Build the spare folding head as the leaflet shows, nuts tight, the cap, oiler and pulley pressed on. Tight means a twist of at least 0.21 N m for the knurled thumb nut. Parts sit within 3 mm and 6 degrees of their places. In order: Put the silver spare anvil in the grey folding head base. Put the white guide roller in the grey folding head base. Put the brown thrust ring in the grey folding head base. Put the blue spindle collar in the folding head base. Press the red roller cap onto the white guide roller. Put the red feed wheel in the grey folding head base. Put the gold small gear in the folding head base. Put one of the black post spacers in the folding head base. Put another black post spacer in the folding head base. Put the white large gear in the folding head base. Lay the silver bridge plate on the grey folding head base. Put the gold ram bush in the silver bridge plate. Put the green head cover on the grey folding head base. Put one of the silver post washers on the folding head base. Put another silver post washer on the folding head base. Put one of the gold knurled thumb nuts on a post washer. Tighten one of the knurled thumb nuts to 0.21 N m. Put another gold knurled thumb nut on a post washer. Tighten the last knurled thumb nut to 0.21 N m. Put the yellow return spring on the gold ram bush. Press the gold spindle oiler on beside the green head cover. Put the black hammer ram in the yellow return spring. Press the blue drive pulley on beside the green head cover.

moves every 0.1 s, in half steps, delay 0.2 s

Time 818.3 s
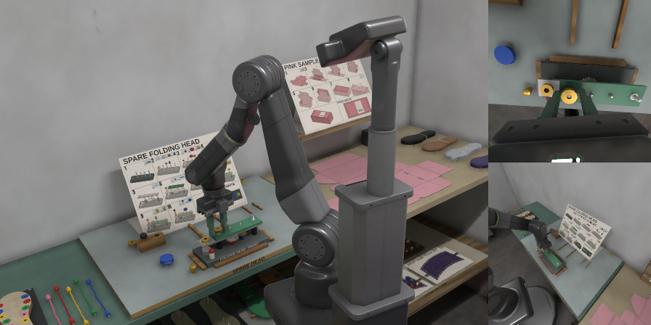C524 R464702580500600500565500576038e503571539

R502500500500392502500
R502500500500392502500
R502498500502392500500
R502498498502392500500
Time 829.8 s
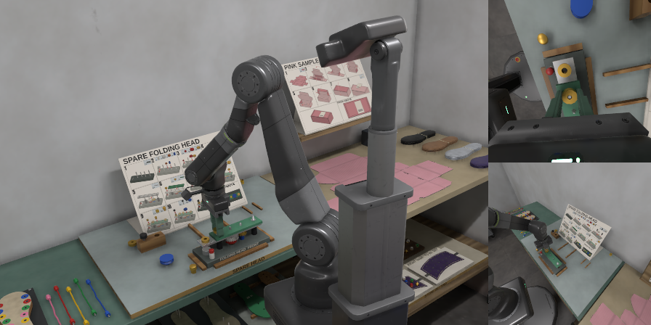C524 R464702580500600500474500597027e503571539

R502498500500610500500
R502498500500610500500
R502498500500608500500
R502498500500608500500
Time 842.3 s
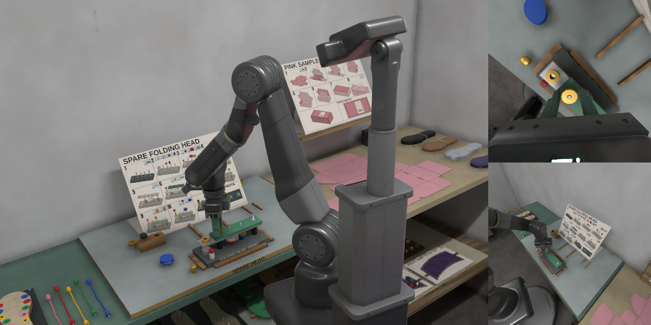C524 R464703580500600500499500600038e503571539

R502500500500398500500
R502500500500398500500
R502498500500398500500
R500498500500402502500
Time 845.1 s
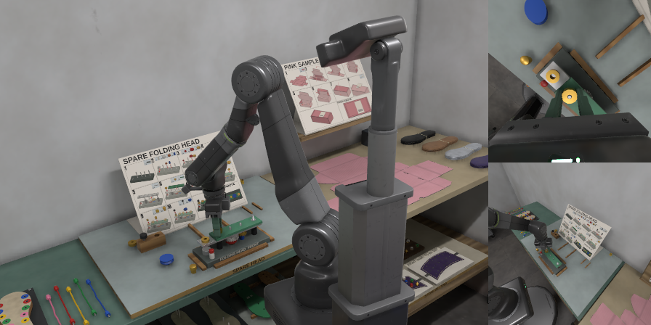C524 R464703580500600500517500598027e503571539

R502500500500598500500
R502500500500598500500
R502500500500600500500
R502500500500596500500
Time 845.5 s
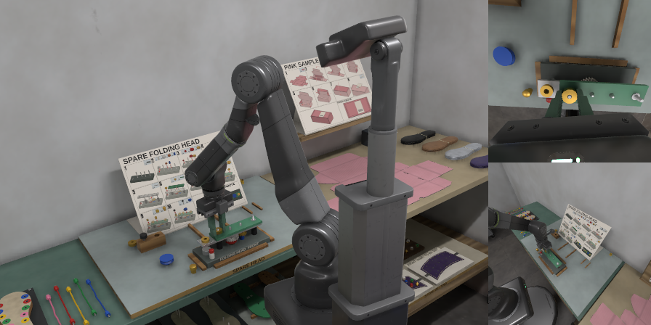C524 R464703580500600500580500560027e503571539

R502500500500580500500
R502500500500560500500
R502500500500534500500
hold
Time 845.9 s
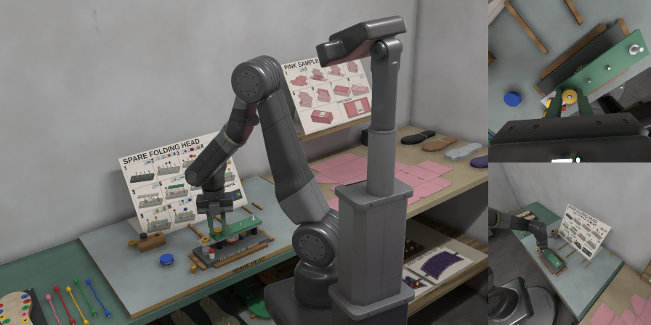C524 R464703580500600500600500498027e503571539

hold
R502500500500506500510
hold
hold
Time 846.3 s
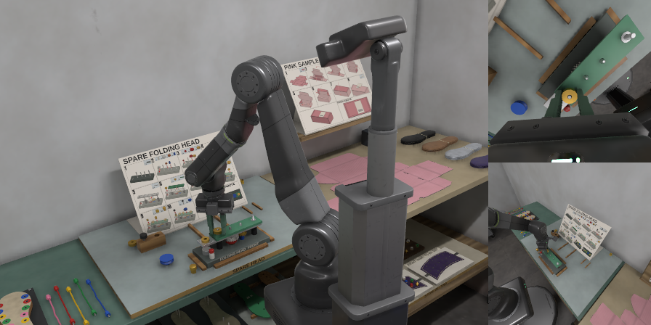C524 R464703580500600500599500485028e503571539

hold
hold
hold
hold
hold
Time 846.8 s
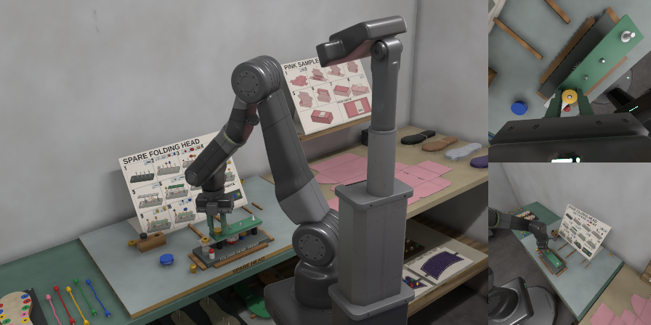C524 R464703580500600500599500484032e503571539

R500494500
R494472503
R480454504
R447462513
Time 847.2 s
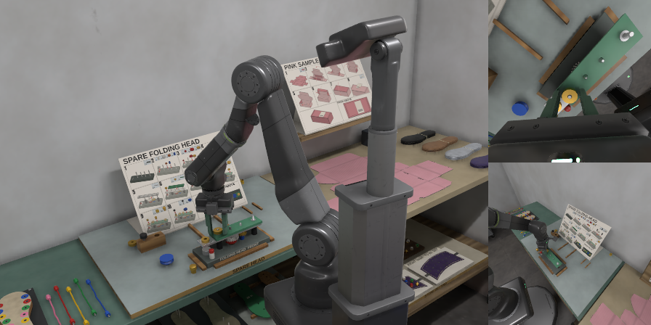C524 R464702581500600500598500482038e503571539

R414484523500498500506
R399502527500490500500
R397510529500482500500
R399514531500476502500
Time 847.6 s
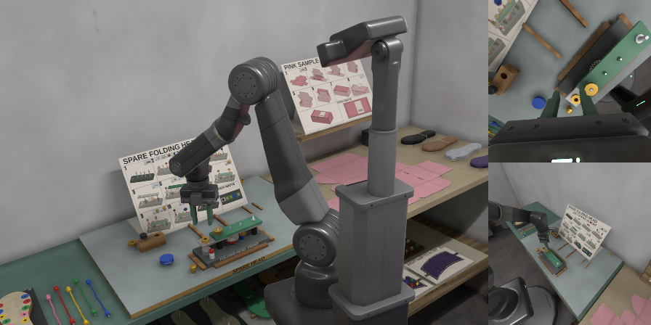C524 R450695584500600500599500484038e500572539

R401514530500474502500
R401514530500472502500
R401516530500472502500
R401516529500476500500
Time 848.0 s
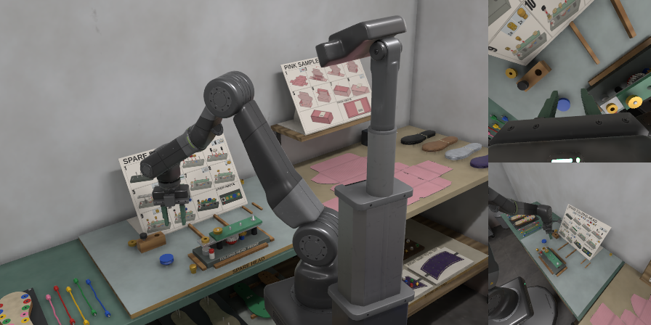C524 R426699591500600500600500502044e485581545

R401516527500480500500
R402520522
R408526520
R425534513
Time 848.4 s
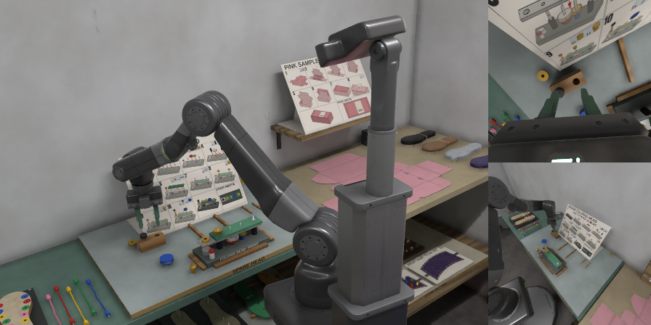C524 R404703597501600500598499519044e469594550

R450538506
R476530501
R492518499
R500508500500498502500
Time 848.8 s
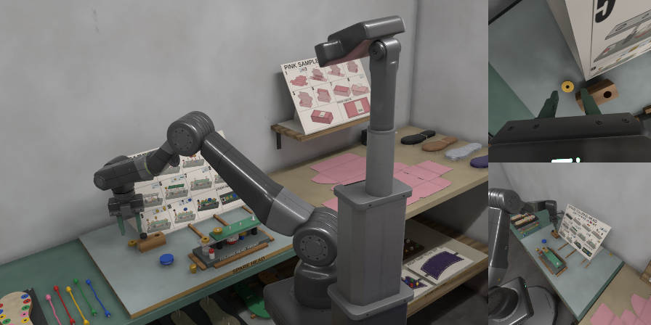C524 R389711599501600500598499519044e457608553

hold
hold
hold
hold
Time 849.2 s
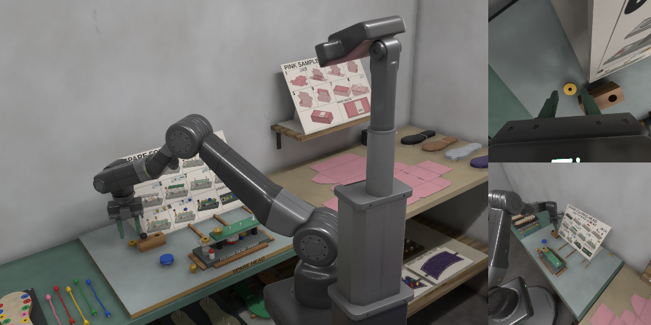C524 R388713599500600500598500520044e455610553

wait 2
R504514498
R504530498
R504536498
R502530500
R502520500
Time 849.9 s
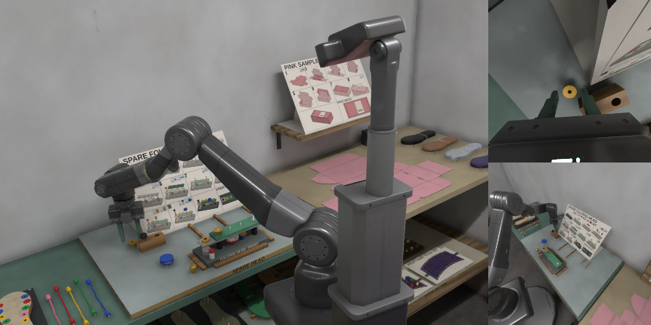C524 R388717599500600500598500520044e455611554

R502510500
R502502500
hold
R502498500500500500460
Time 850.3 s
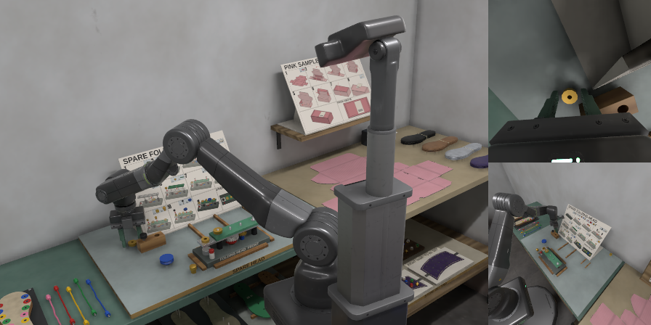C524 R388722599500600500598500520044e453614554

R502498498500500500460
R502498498500500500460
R502496500500500502467
hold
hold
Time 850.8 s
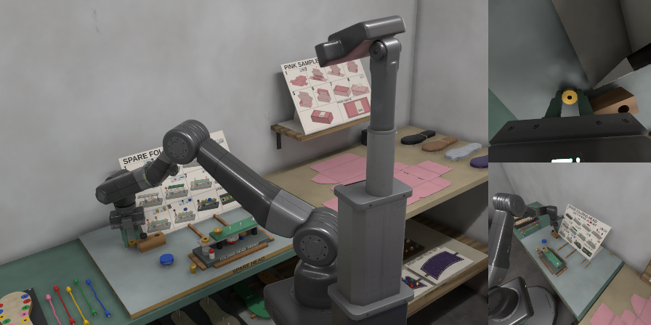C524 R388722599500600500598500520027e453614554

hold
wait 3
R508472501500494500500
R517446504500488500500
R544436511500480500500
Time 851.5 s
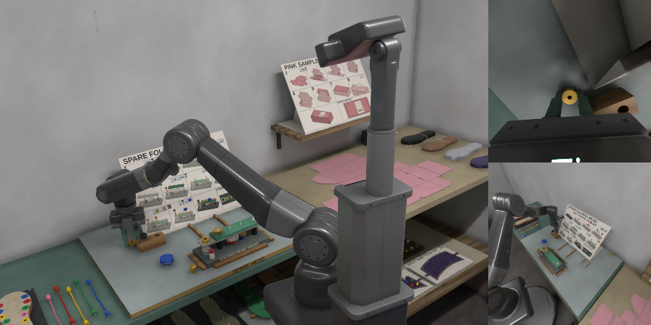C524 R388722599500600500598501520027e453614554

R570440513500472498500
R588448511500468500500
R596458506502468500500
R597464500502466500500
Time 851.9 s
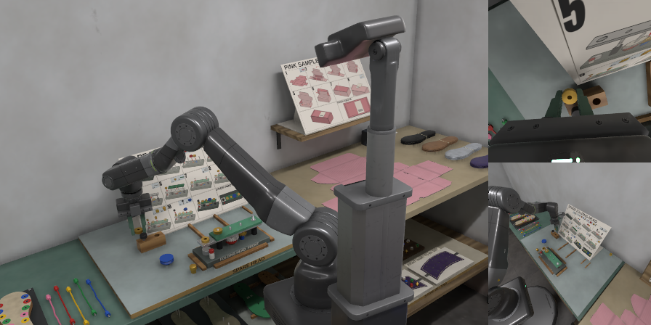C524 R397710602500600500594500534027e461603554

R596468498500464498500
R594472496500466498500
R592472495500466500500
R592474493500464500500
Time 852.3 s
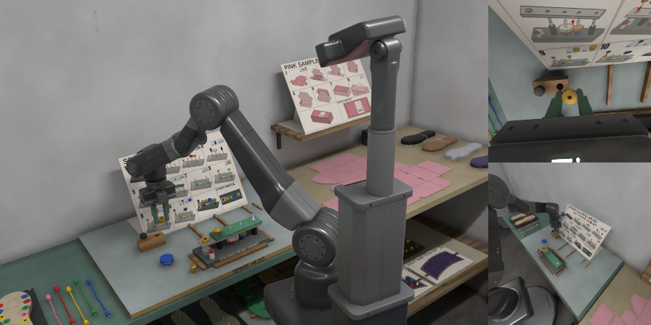C524 R418702603500600500581500558027e475589552

R594474494500466498500
R594476492500466498500
R592478493500466500500
R594480492500466500500
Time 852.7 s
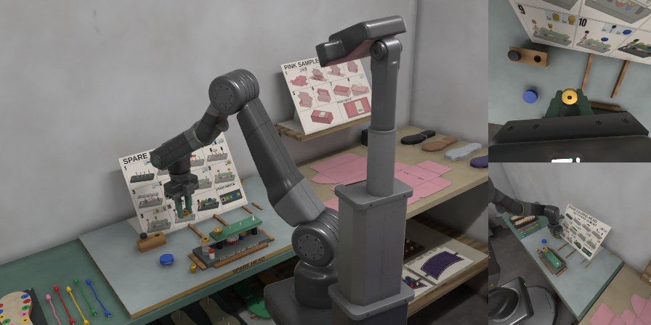C524 R438696602500600500563500577027e489580550

R596480492500464498500
R598482492500464498500
R602486491500466500500
R602492493500468500500
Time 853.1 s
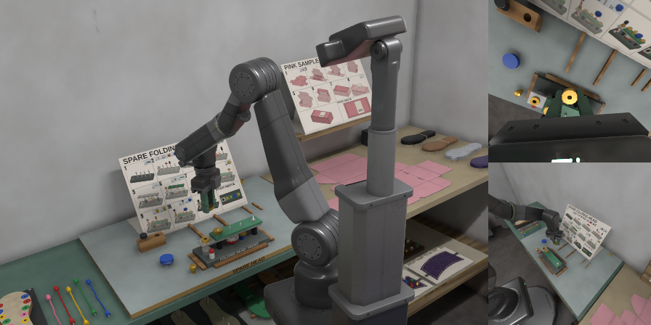C524 R459692600499600500540500592027e503572546

R600498496502468498500
R588508497502472498500
R572518497500478498500
R544522501500486500500
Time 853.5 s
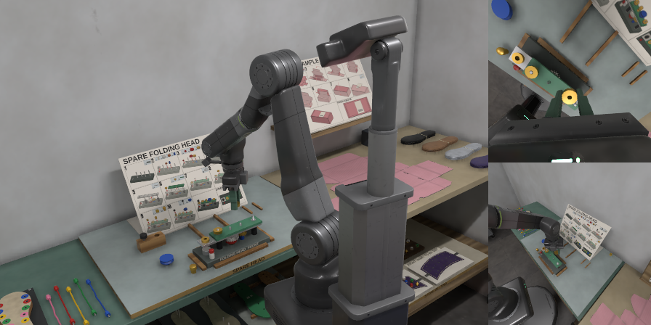C524 R481690599499600500515500599027e515568541

R520522501500492500500
R508514499500496498500
R502506500
R500500498500498500500
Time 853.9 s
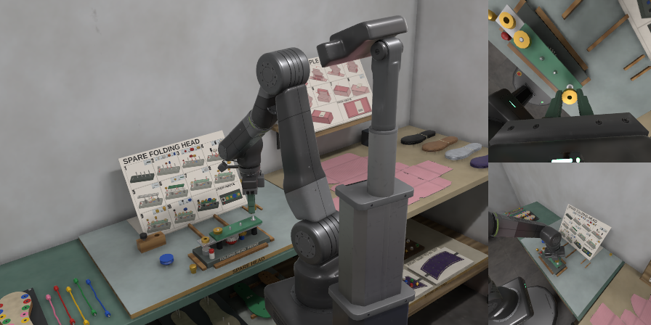C524 R492695599500600500503500600027e518568543

hold
hold
R502500500
hold
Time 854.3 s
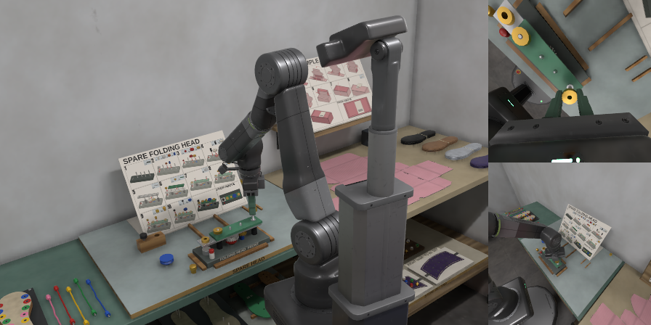C524 R492696599500600500502500600027e517568543

hold
hold
R500510500
R502520500
R502522500
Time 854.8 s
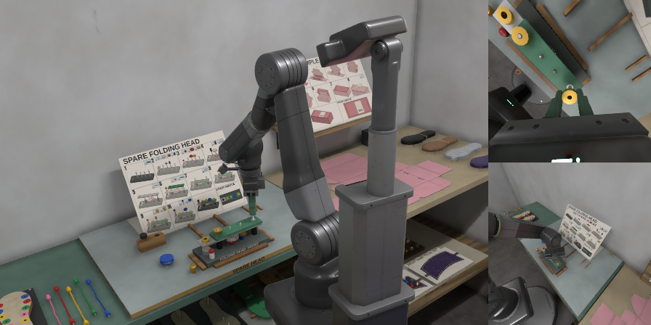C524 R492696599500600500502500600027e517568543

R502518500
R500514498
R500518498
R502520498500500500500
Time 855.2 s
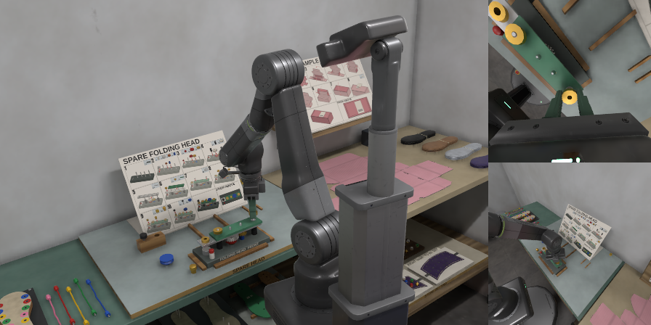C524 R492699599500600500502500600027e515569546

hold
R500518498
hold
R502498500500504500500
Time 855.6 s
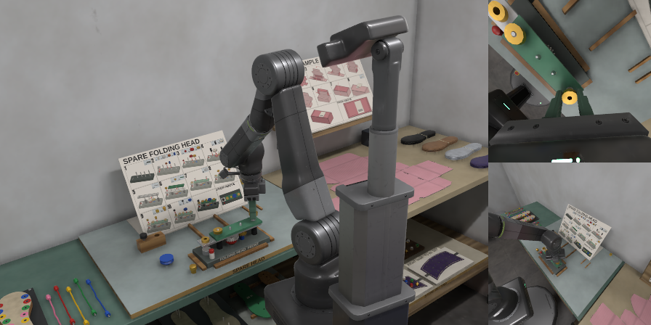C524 R492701599499600500502500600027e515569546

R502498500500522500500
R502498500500544500500
R502498500500568500500
R502498500500588500500
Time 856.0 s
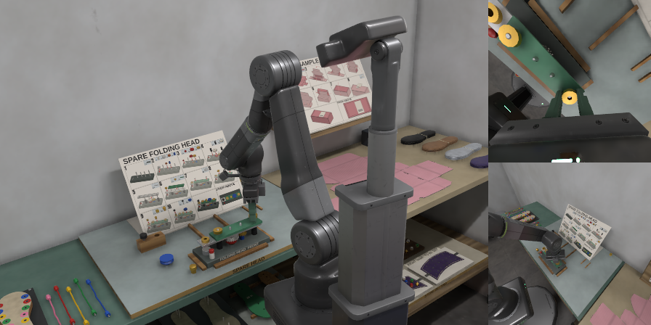C524 R492702599500600500509500600027e514570547

R502500500500596500500
R502500500500598500500
R502498500500600500500
R502500500500600500500
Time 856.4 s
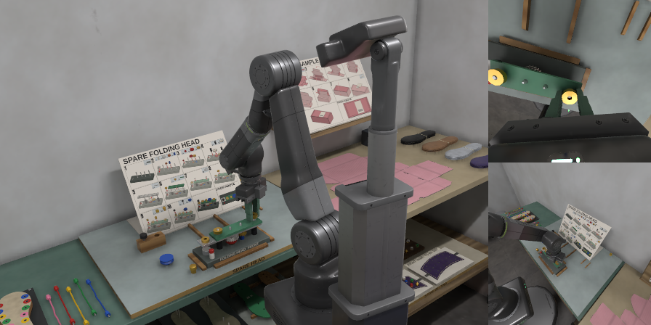C524 R492702599500600500565500576027e514570547

R502500500500598500500
R502500500500598500500
R502500500500598500500
R502500500502598500500
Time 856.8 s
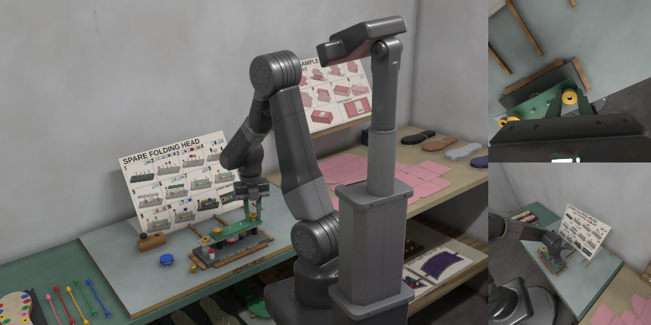C524 R492702599500600500600500510027e514570547

R502500500502598500500
R502500500500598500500
R502500500500598500500
R502500500500600500500
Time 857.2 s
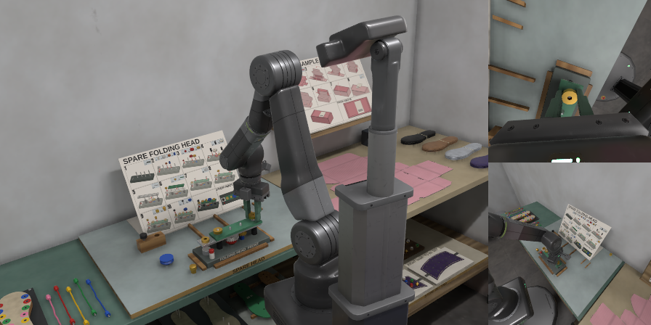C524 R492702599500600500579501439027e514570547

R502500500500600500500
R502500500500598500500
R502500500500598500500
R502500500500596500500
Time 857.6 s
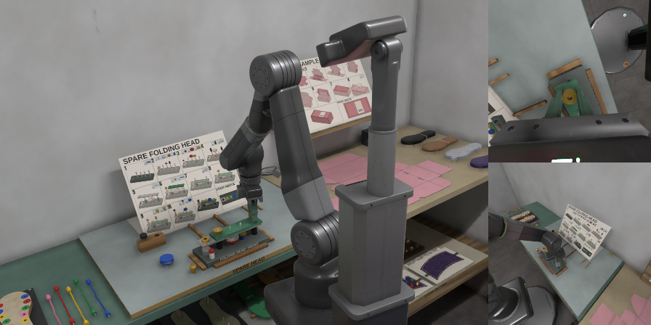C524 R492702599500600500515500401027e514570547

R502500500500578500500
R502500500500554500500
R502500500500530500500
hold
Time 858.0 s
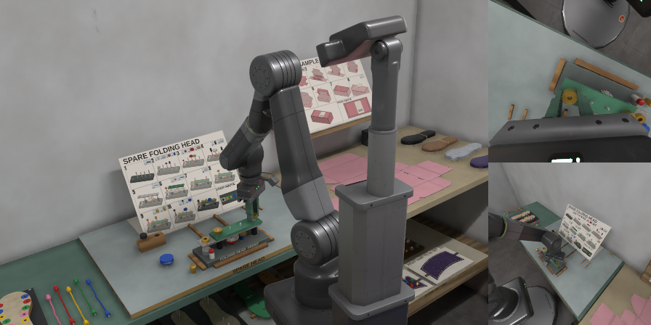C524 R492702599500600500449500414027e514570547

hold
R502500500500498498511
hold
R502500500500500500500
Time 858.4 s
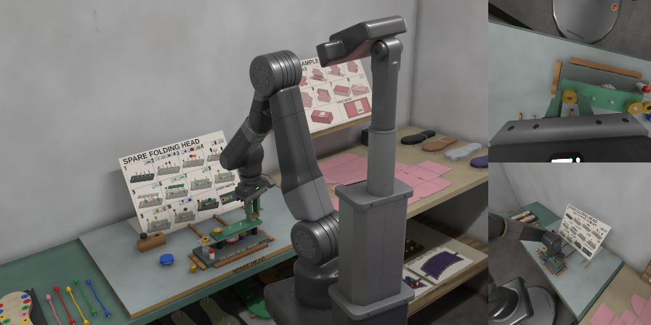C524 R492702599499600500438500422027e514570547

hold
hold
hold
R500500500500496500500
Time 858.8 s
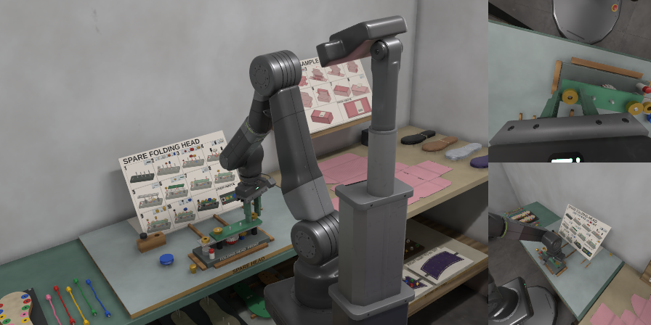C524 R492702599500600500438500422038e514570547

R500500500500476500500
R500498498500452500500
R502498498500424500500
R502498498500404500500
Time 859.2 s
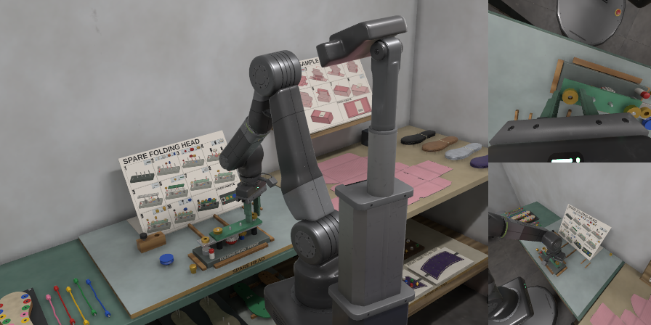C524 R492702600500600500449500414038e514570548

R502498500500394500500
R502498498500392500500
R502498498500392500500
R500500498500390500500
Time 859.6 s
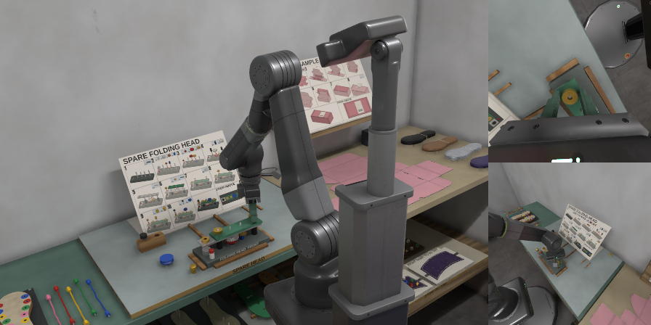C524 R492702599500600500520500402038e514570547

R500500500500390500500
R500500500500392500500
R502498500500392500500
R502498500500392500500
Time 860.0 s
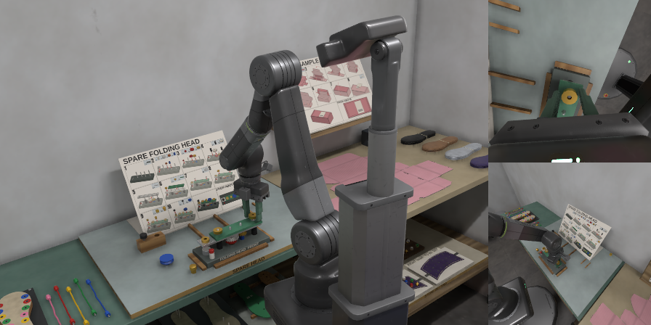C524 R492702599500600500586500449038e514570547

R502500498500392500500
R500500498500392500500
R500498500500392500500
R502498500500392500500
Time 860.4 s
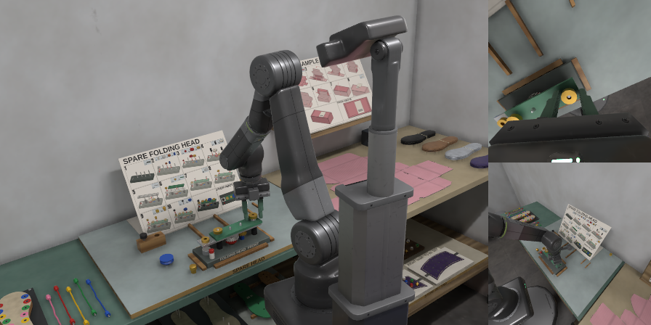C524 R492702599500600500596500529038e514570547

R502500498500392500500
R500500498500390500500
R500500500500390500500
R502498500502392500500
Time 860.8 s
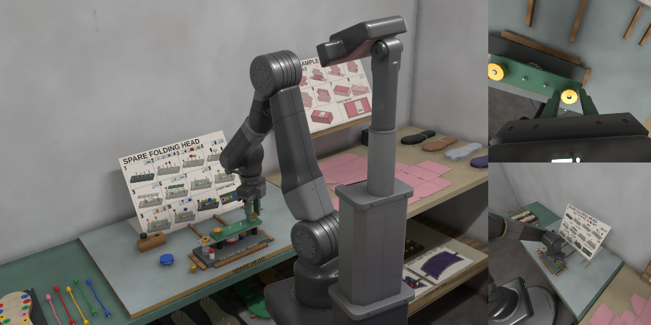C524 R492702599500600500543500590038e514570547

R502498500502392500500
R500500498500392500500
R500500498500392500500
R502498500500392500500
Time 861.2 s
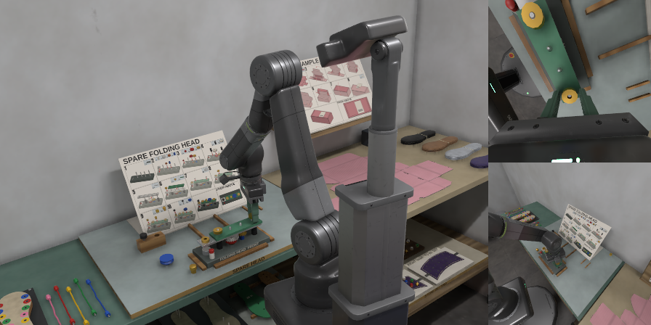C524 R492702599500600500462500592038e514570547

R502498500500392500500
R500500500500392500500
R500500498500390500500
R502500498500394500500
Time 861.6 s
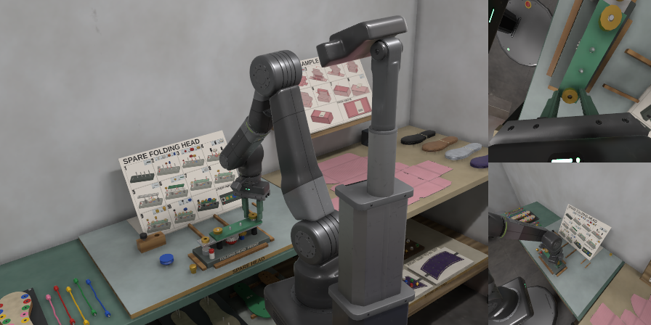C524 R492702599500600500406500534038e514570547

R502498498500414500500
R502498500500440500500
R500500500500468502500
hold
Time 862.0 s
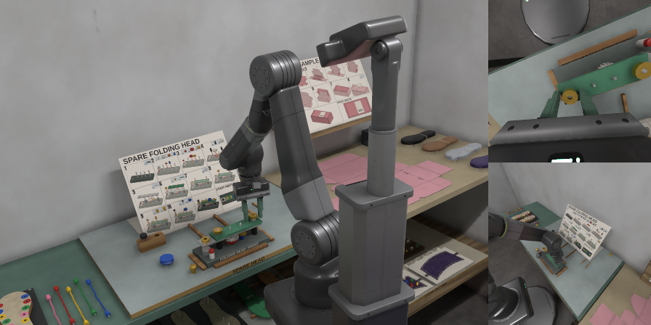C524 R492702599500600500407500464038e514570547

hold
R502498500500500500462
hold
hold
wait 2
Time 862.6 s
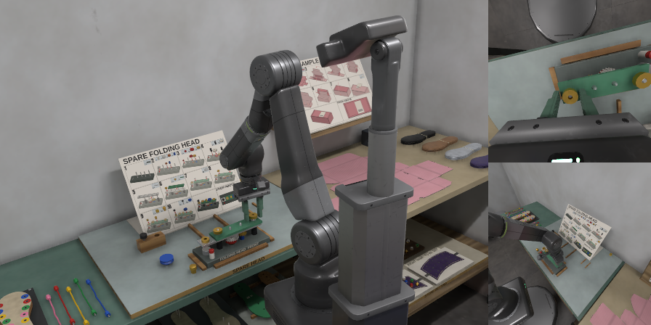C524 R492702599500600500410499456038e514570547

hold
R502500500502504498500
R502500500502524498500
R502500500500548500500
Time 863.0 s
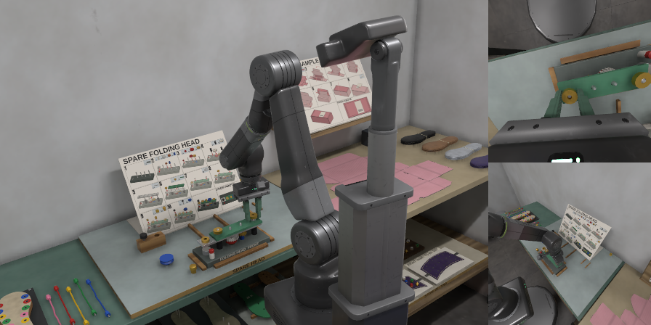C524 R492702599500600500410499456029e514570547

R502500500500576500500
R502500500500598500500
R502500500500606500500
R502500500500608500500
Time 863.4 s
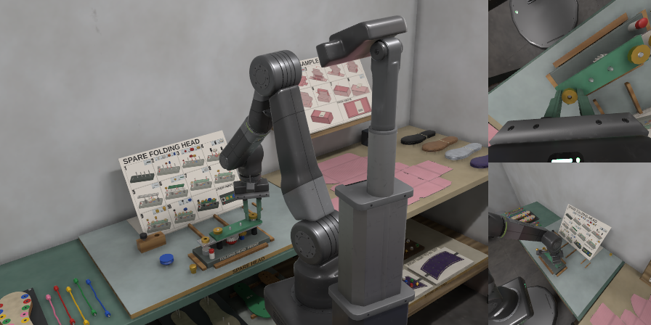C524 R492702599500600500400500500029e514570547

R502500500500608500500
R502500500500608500500
R502500500500610500500
R502500500500610500500
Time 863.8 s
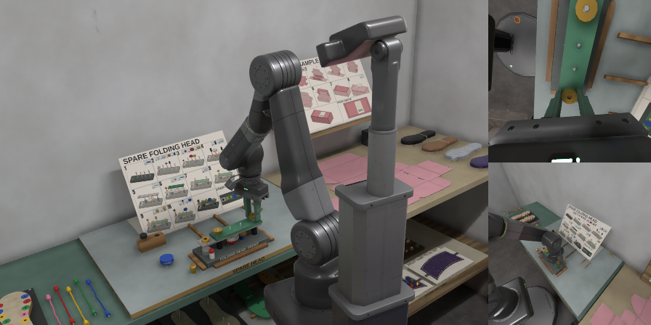C524 R492702599500600500440500580029e514570547

R502500500500608500500
R502500500500608500500
R502500500500608500500
R502500500500608500500
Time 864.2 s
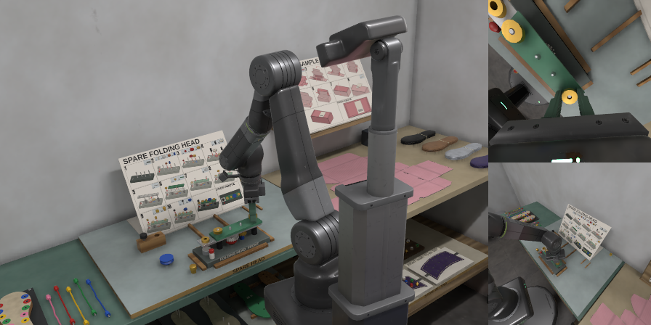C524 R492702599500600500509500600029e514570547

R502500500500610500500
R502500500500610500500
R502500500500608500500
R502500500500608500500
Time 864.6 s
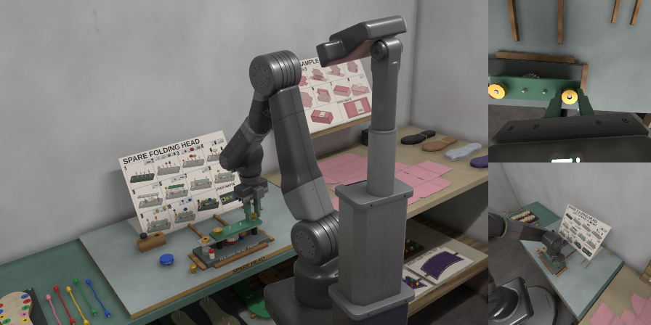C524 R492702599500600500586500551029e514570547

R502500500500608500500
R502500500500608500500
R502500500500610500500
R502500500500610500500
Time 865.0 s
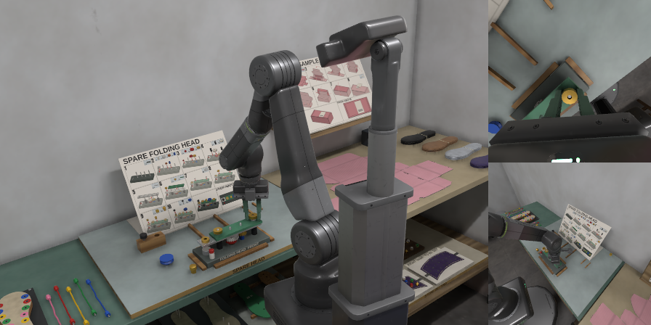C524 R492702599500600500598500482029e514570547

R502500500500608500500
R502500500500608500500
R502500500500608500500
R502500500500608500500
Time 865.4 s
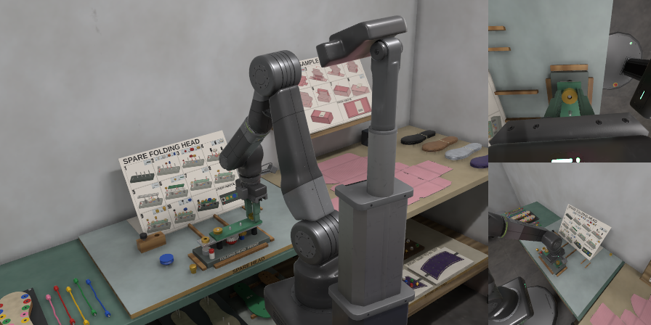C524 R492702599500600500543500410029e514570547

R502500500500610500500
R502500500500606500500
R502500500500586500500
R502500500500560500500
